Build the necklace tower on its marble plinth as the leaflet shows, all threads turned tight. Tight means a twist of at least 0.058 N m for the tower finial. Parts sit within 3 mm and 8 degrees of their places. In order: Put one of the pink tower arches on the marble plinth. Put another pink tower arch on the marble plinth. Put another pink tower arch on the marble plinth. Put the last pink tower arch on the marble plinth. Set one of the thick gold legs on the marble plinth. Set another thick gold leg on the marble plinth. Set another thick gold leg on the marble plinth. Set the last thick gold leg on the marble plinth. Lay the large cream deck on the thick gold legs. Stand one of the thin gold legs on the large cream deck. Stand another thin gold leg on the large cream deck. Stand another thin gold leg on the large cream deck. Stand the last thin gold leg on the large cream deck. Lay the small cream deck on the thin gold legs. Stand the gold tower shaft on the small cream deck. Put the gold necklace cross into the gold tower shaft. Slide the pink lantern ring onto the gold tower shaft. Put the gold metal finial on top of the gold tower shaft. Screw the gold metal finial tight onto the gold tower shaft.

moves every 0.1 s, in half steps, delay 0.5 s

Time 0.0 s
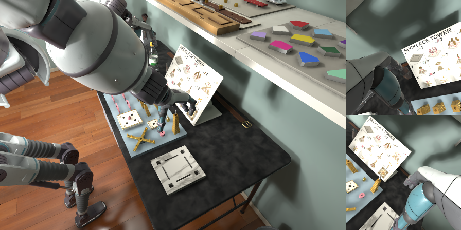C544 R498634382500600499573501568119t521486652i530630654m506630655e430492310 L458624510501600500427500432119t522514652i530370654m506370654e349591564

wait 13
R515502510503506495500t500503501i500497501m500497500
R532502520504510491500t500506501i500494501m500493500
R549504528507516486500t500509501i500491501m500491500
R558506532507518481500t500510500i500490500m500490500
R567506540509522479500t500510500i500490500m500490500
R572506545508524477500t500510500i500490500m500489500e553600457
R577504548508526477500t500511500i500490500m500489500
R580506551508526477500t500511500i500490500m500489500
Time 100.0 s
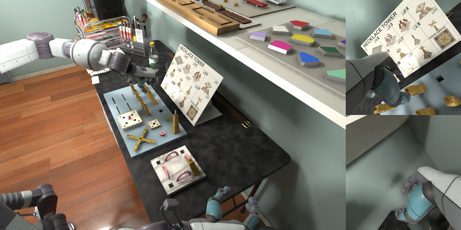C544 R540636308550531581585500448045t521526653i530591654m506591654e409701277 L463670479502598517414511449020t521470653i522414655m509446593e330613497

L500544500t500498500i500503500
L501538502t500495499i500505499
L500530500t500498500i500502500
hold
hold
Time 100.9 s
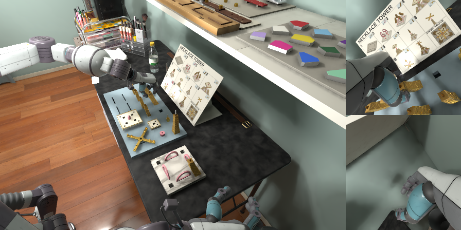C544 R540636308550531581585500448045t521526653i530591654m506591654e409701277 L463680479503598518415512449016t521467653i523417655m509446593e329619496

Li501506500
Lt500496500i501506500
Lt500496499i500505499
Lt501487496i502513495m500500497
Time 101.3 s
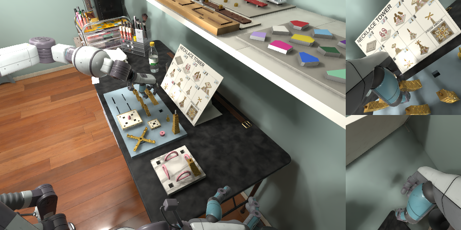C544 R540636308550531581585500448045t521526653i530591654m506591654e409701277 L463680479503598518415512449016t521468653i523417655m509446593e329618496

Lt502479493i503521492m500501496
Lt502477493i504522492m500500496
Li504522492m500500496
Lm500500496
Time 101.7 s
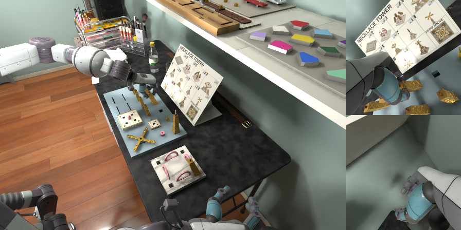C544 R540636308550531581585500448045t521526653i530591654m506591654e409701277 L463680479503598518415512449009t521464654i524423656m509446593e329618496

Lm500500496
Lm500500496
hold
L500494500m500500496
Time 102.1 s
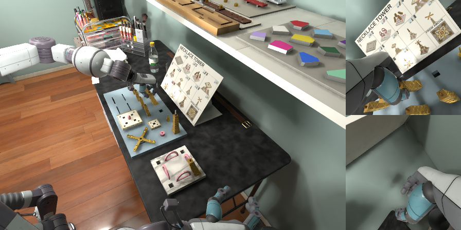C544 R540636308550531581585500448045t521526653i530591654m506591654e409701277 L463680480504598518415512449007t521462653i524424655m509446588e329618496

L500486500e502488501
L500478500e501482504
L500472500m500499498
L501462489501504502500
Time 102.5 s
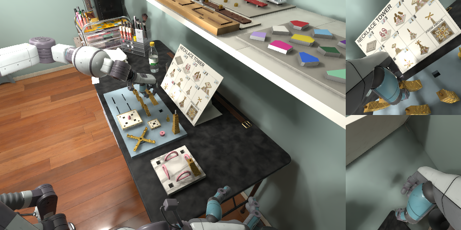C544 R540636308550531581585500448045t521526653i530591654m506591654e409701277 L463680479504598518415512449007t521462653i524424655m509445583e329619496

L507444473501510502500
L515440442500520500500e515470500
L523450409498532501500e522472498
L531466384498542501500t504478493e533480493
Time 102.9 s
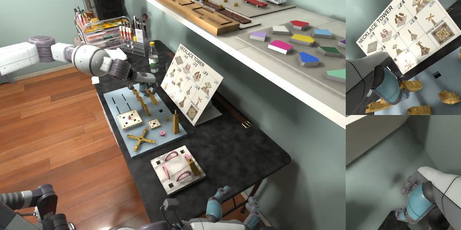C544 R540636308550531581585500448045t521526653i530591654m506591654e409702277 L463677480504598518415513449007t521462653i524424655m509445580e329616497

L533478375500546500500e544490486
L534484373500546500500e547494483
L534488373498546501500e549492483
L533488371498548501500
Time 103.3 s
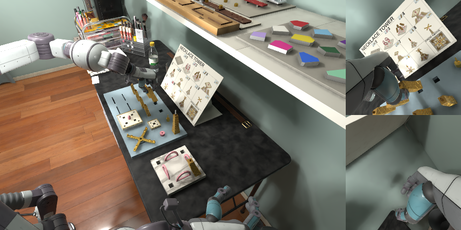C544 R540636309550531581585500448045t521526653i530591654m506591654e409701277 L464668474504598518411512455007t520462653i524424655m509444579e331612497

L533488371498548501500
L534488373498546501500e564492470
L534488373498546501500e566488468
L536488372498546501500e571488462
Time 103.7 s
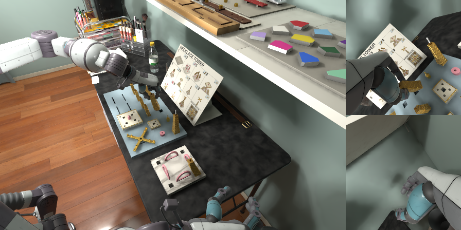C544 R540636308550531581585500448045t521526653i530591654m506591654e409701277 L472663447510598516401512488007t521461653i524424655m509444579e341609494

L536488372498548501500e571490458
L534488373498548501500e574488453
L534488375499546498500t505478493e573490449
L534488373498546499500e576494442
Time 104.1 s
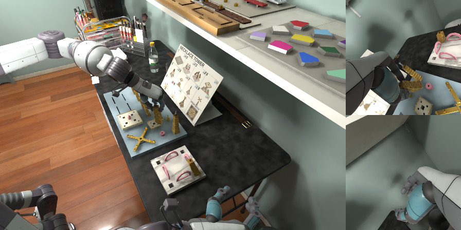C544 R540636308550531581585500448045t521526653i530591654m506591654e409701277 L478660421514598512403511520007t521461653i524424655m509444579e354607488

L536488372498546501500
L536500374498546501500
L535518377500546500500
L530544395500538500500e559540428
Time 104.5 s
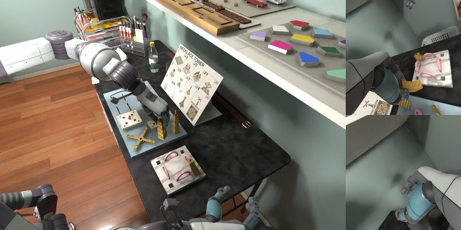C544 R540636308550531581585500448045t521526653i530591654m506591654e409701277 L485658395517598507414511550007t521461653i524424655m509444579e369604478

L520570420499528498500e542548441
L512580453498518499500e523548461
L504566478e507542479
L501540498
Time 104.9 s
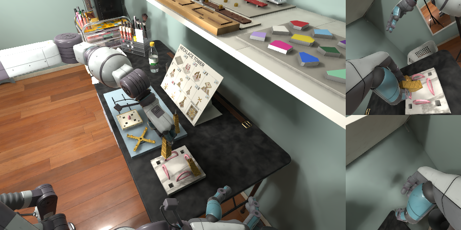C544 R540636308550531581585500448045t521526653i530591654m506591654e409701277 L492657369518598501435511575007t522462653i524424655m509444579e385606464

L498520501500500500500
hold
hold
hold
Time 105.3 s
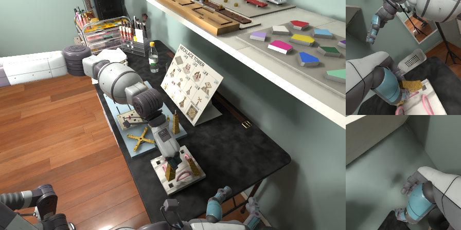C544 R540636308550531581585500448045t521526653i530591654m506591654e409701277 L496670354518598498450511586007t522462653i524424655m509444579e391615454

hold
L501500502493498498500
L501502502489496499500
L499508502491496498500
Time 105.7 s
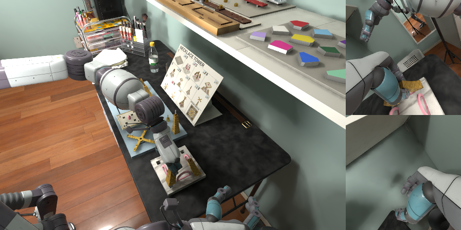C544 R540636308550531581585500448045t521526653i530591654m506591654e409701277 L496674354518598498450511586007t522462653i524424655m509444579e391617454

L500508500
L500510500
L500510500
L500512500
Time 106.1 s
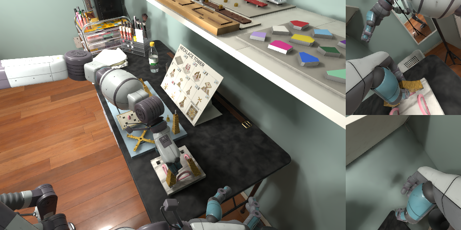C544 R540636308550531581585500448045t521526653i530591654m506591654e409701277 L496674354519598494449515585007t522462653i524424655m509444579e389619455

L501512502
L500512500
L500512500
L500512500
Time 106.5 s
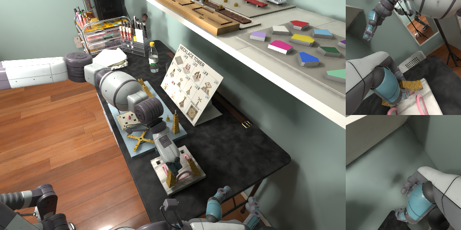C544 R540636308550531581585500448045t521526653i530591654m506591654e409701277 L496676354519598493448516584007t522462653i524424655m509444579e389621455

L500510500
hold
hold
Lt505479493i503521492
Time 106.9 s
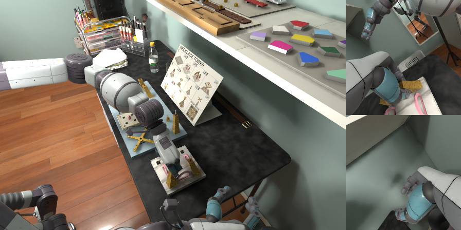C544 R540636308550531581585500448045t521526653i530591654m506591654e409701277 L496678354519598493448516584007t522462653i524424655m509444579e388622455

Lt502490497i501510497
Lt499500500i501500500
Lt499501500i500499500
Lt500501500
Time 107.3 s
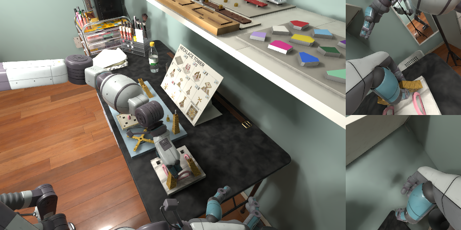C544 R540636308550531581585500448045t521526653i530591654m506591654e409701277 L496679354519598493448516584007t522462653i524424655m509444579e388623455

L500502500i500500499
Lt501501500i500499500
Lt500505500i499494500m500500501
Lt500506500i499493500m500501507
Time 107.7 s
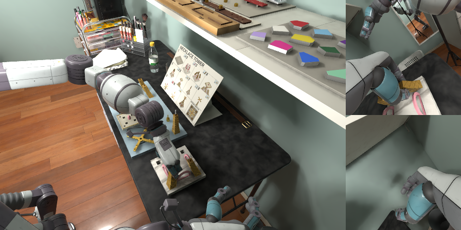C544 R540636308550531581585500448045t521526653i530591654m506591654e409701277 L496679354519598493448516584009t521463653i525422655m509444579e388623455

Lt500503500i499496500
Lt500499500i499500500m500501512
L500488500t500495500i500504500
L500470500t500498500i500502500m500500503e505480503
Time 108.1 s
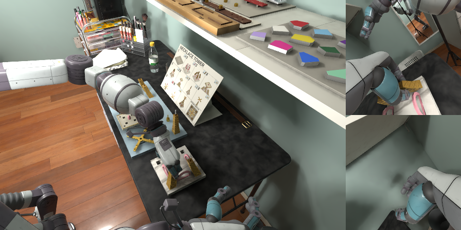C544 R540636308550531581585500448045t521526653i530591654m506591654e409701277 L496680354519598493448516584013t522465653i524420655m509444579e388623455

L499444502500498500500t500504500i500497500m500499502e505462509
L498426507501496502500t500505500i499496500e502452514
L491426529501484502500e489446530
L480442557502468501500e470448550
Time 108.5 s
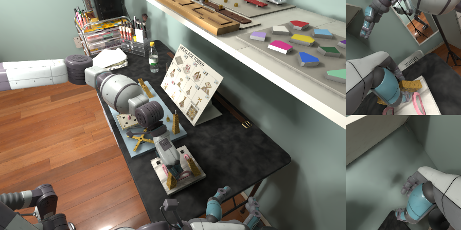C544 R540636308550531581585500448045t521526653i530591654m506591654e409701277 L496680354519598493448516584016t522468653i523416655m509446590e388623455

L470464589505450503500
L463480609505438503500
L462492620503432503500
L463498622503430505500
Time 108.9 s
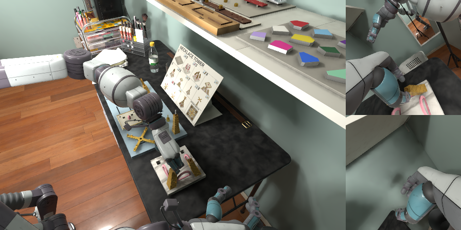C544 R540636308550531581585500448045t521526653i530591654m506591654e409701277 L495666356519598494444516582020t521470653i522414655m509445593e388614458

L463500622503428505500e446498546
L463500622503428505500e454494537
L461500623504428507500e459494532
L461500624502428508500e464496526
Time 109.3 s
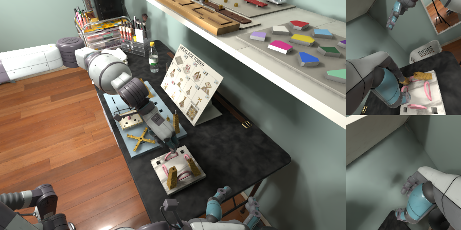C544 R540636308549531581585500448045t521526653i530591654m506591654e409701277 L490661373518598503420513559020t521470653i522414655m509445593e380608468

L463500624502428508500e467498523
L463502624502428508500e472496520
L461502624500430508500e474496517
L462500626500430508500e477496515
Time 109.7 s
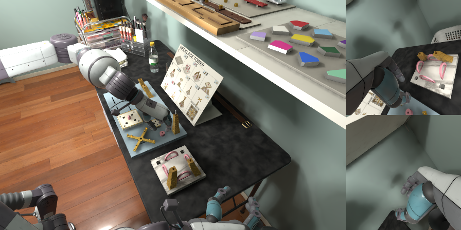C544 R540636308549531581585500448045t521526653i530591654m506591654e409701277 L481661402510599512401509508020t521470653i522414655m509445593e367608480

L462502628500428508500e480500512
L462502626500428506500e480500512
L462502626498428507500e480500512
L462502628498430507500e484502509
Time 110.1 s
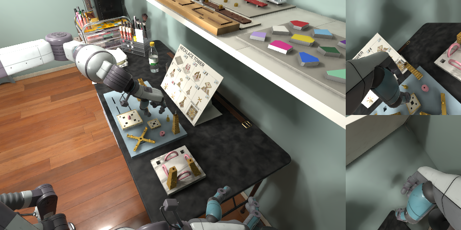C544 R540636308550531581585500448045t521526653i530591654m506591654e409701277 L474661424501599513406505465020t521470653i522414655m509445593e361608483

L462504626496430507500e484502509
L460502629495428505500e486496508
L458504627495428505500e485462512
L460502627495430503500e492430510
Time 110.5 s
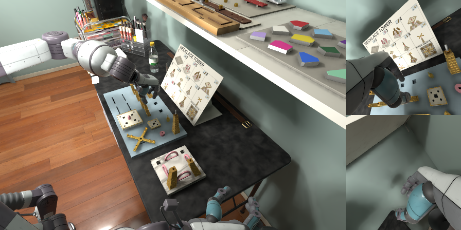C544 R540636308550531581585500448045t521526653i530591654m506591654e409701277 L466661449492599509434501425020t521470653i522414655m509445593e355608487

L458502629497430503500e494422508
L458502629496430501500e497442505
L461514618496434499500e499480502
L466524603496442499500e500508500
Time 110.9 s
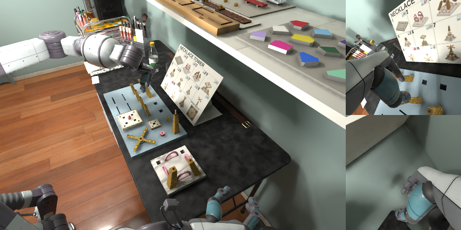C544 R540636308550531581585500448045t521526653i530591654m506591654e409701277 L458661474487599499477496403020t521470653i522414655m509445593e351608489

L476534573498458499500
L487540543500476500500
L496532516
L499514504
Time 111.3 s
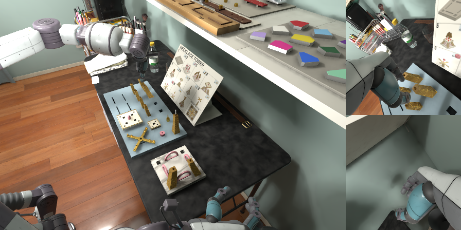C544 R540636308550531581585500448045t521526653i530591654m506591654e409702277 L449663503489599488531492405020t521470653i522414655m509445593e349595491

L499504498500500500500
hold
hold
L500512500
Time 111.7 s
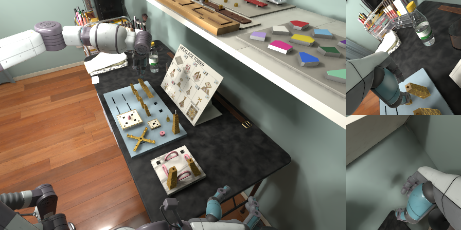C544 R540636308550531581585500448045t521526653i530591654m506591654e409701277 L446670513492598484550490414020t521470653i522414655m509445593e350599491

L498524501501500502500
L498540501
L500544500t500498500i500502500
L500542500502498499500t500497500i500503500m500500499e503516497
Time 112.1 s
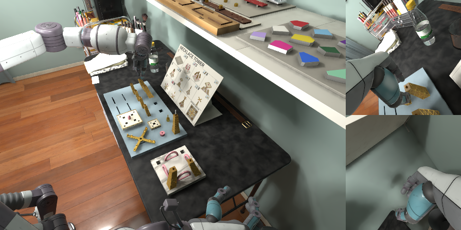C544 R540636308550531581585500448045t521526653i530591654m506591654e409701277 L446670513493598484550490414020t521470653i522414655m509445593e349599491

L498532501t500492499i501508499m500500497
L500518500t499500500i500501500m499500500
Lt500501500i500498500
L500500500m500500502
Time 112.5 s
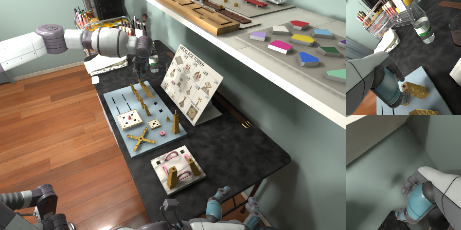C544 R540636308550531581585500448045t521526653i530591654m506591654e409701277 L446675513492598484550490414020t521470653i522414655m509445593e350602490

Lt500500501i500502500
Lt500496500i500504500
Lt500495500i500504500
Lt500495500i500505500
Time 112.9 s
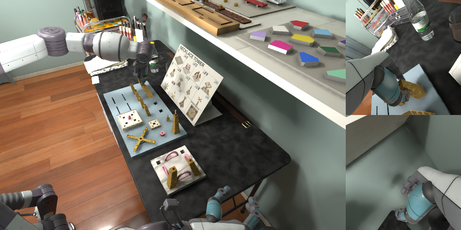C544 R540636308550531581585500448045t521526653i530591654m506591654e409701277 L446681513492598485551491415015t521467653i523418655m508445592e351605490

Lt500496500i501505500
Lt500501500i500501500
Lt501492498i501507498m500500498
Lt502483495i503515495m500501496
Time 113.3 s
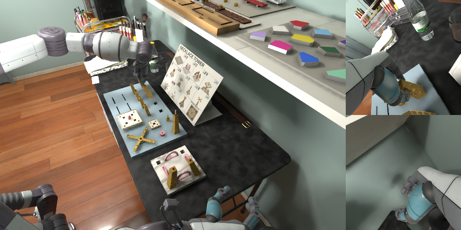C544 R540636308550531581585500448045t521526653i530591654m506591654e409701277 L445681513492599485551491414013t521466653i523420655m509445593e351605490

Lt503476492i504521492
Lt502478493m500500496
Lt502478493i503521493m500500496
Lm500500496
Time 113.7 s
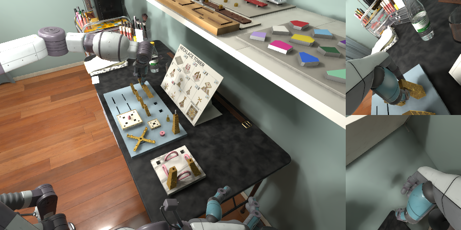C544 R540636308550531581585500448045t521526653i530591654m506591654e409701277 L445681513492599485551491414009t521463653i523423655m509445593e350605490

Lm500500496
hold
L500496500m500500496
L500488500
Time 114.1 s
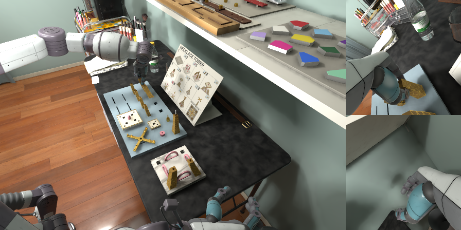C544 R540636308550531581585500448045t521526653i530591654m506591654e409701277 L445681513492599485551491414006t521461653i525424654m509446587e351605490

L500480500t503477493m500500497
L500474500m500499497
L500460500
L501438498500502500500
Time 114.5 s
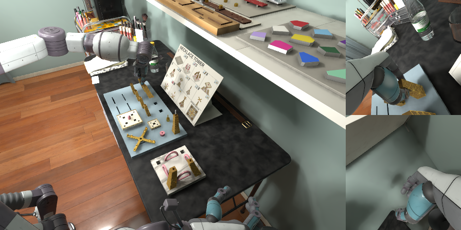C544 R540636308550531581585500448045t521526653i530591654m506591654e409701277 L445681513492599485551491414006t521462653i525424655m509446584e350605490

L502412493500504500500e497434505
L504388484498510501500e499398502
L509378471498518501500e498386499
L516386450500530500500e497396495
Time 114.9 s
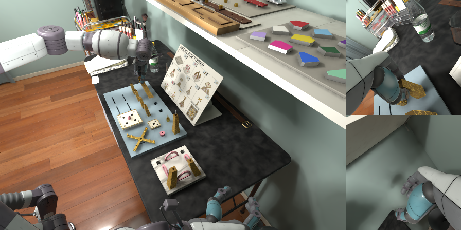C544 R540636308550531581585500448045t521526653i530591654m506591654e409701277 L446676513492599485551491414006t521461653i525424655m509445579e350602490

Re498502501 L522416428500546500500e494412491
L531446407498560501500e496436493
L535482391499570502500e498466494
L536508380500574500500e501490498
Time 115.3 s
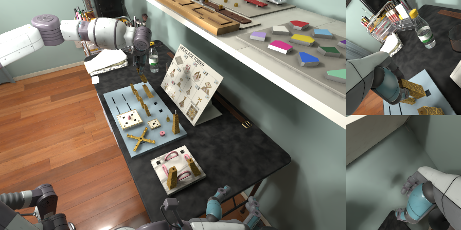C544 R540636309550531581585500448045t521526653i530591654m506591654e409701277 L446659511491598485547491412006t521461653i525424655m509445579e349591491

L537522376500578500500t504478493m500499500e502502499
L539520376498580499500e504514501
L536526374498580501500
L536526374498578499500
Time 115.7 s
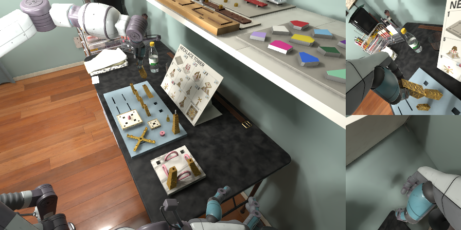C544 R540636308550531581585500448045t521526653i530591654m506591654e409701277 L452643493486598490508491401006t521461653i525424655m509445579e348572490

L538522374498578499500e519512493
L536524374498578499500e521512492
L536524374498580499500e524516489
L535526377498580499500e526520489
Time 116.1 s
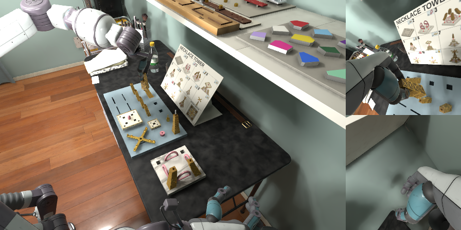C544 R540636308550531581585500448045t521526653i530591654m506591654e409701277 L458647471482598499461492408007t522461653i525424655m509444579e349572489

L537524376498580499500e531522485
L537524376498578499500e537526482
L536524374496580499500e538522479
L535524377496580499500e545526473
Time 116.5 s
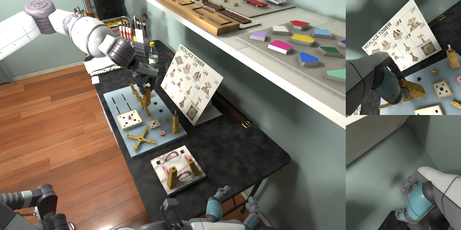C544 R540636308550531581585500448045t521526653i530591654m506591654e409701277 L465652443484598510415491447007t522461653i525424655m509444579e355576487

L535524377496580499500e551530467
L537526376496578499500e556534462
L537524378496578499500e560530455
L538528380498578499500e561540450
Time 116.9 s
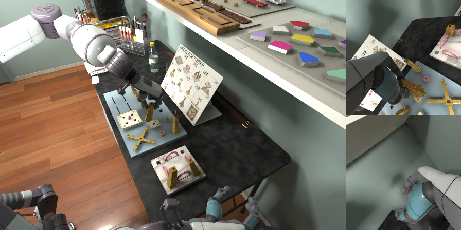C544 R540636308550531581585500448045t521526653i530591654m506591654e409701277 L472657419491598517400491500007t522461653i525424655m509444579e363579483

L534536389498572499500e562552446
L530544403496562499500e556564448
L521546430496546499500e539558460
L512546461498526499500
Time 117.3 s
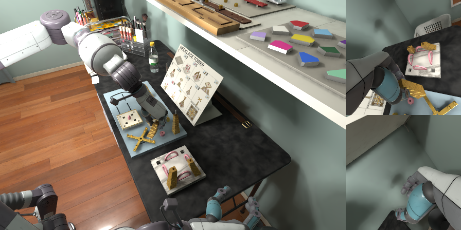C544 R540636308550531581585500448045t521526653i530591654m506591654e409702277 L479661397499598518412491546007t522461653i525424655m509444579e371583477

L506534484498512499500
L501518496
L500506500500500500500
L501498502
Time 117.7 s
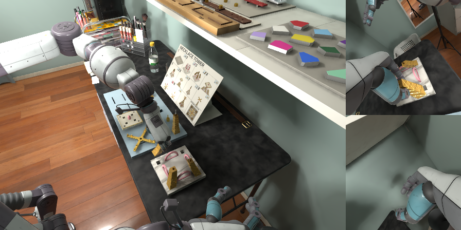C544 R540636308550531581585500448045t521526653i530591654m506591654e409701277 L485668375508598516443492582007t522461653i525424655m509444579e383592466

hold
L500500500t504478492
L501504502501498502500
L502510501501496502500
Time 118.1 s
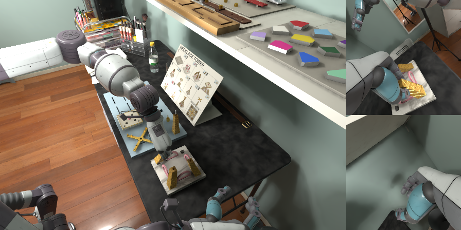C544 R540636308550531581585500448045t521526653i530591654m506591654e409701277 L486674372510599514450493586007t522461653i525424655m509444579e386599463

L502512501501496504500
L502512501
L500510500
L500512500
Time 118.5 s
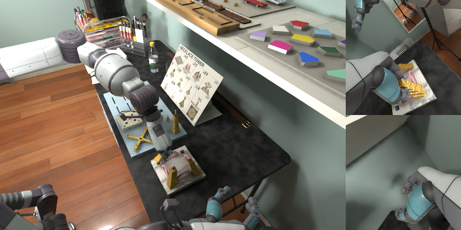C544 R540636308550531581585500448045t521526653i530591654m506591654e409701277 L486674372509599514449492586007t523461653i525424655m509444579e387599462

L500512500
L500512500
L499510498
L499510498
